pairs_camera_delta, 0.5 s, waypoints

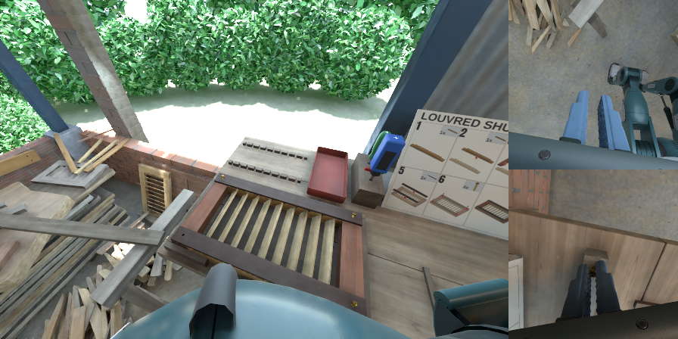R 777 253 389, 0 73 69, 6 69 -72, 8. L -415 152 260, 1 73 68, 99 -11 10, 13. Base. Head -9 43. Camera 494, 0 -73 -68

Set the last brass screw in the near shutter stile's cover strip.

R: position x=-21 y=-41 z=-34 rotation rx=+0.0 ry=+0.1 rz=-0.7 grip=-8 | L: position x=+1 y=+0 z=+0 rotation rx=+0.1 ry=-0.2 rz=+0.0 | base forward=+0 left=+0 turn_left=+0.0
